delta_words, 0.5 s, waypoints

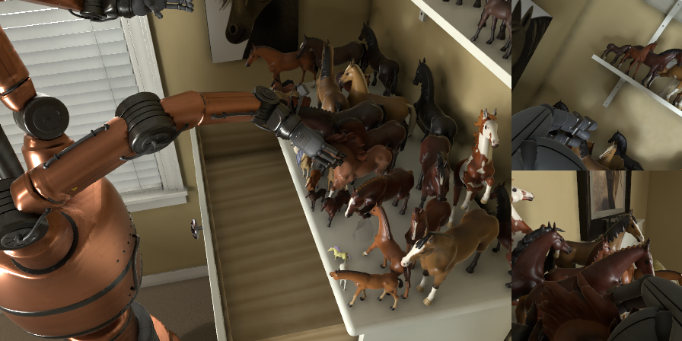R 162 706 830, 78 61 12, 24 -11 -96, 18, tips 11 26 103, 19 56 105, 4 57 105, -10 53 102. L -223 456 1112, 75 11 -65, -65 1 -76, 81, tips 13 10 103, 18 -89 104, 3 -89 105, -11 -90 102. Camera 2100, -3 67 74, 100 5 0

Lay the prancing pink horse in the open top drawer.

R left 1 up 6 tipaway 2 cw 1 tipright 3 close 16t507526488i499482493m500490496r500495498 L left 1
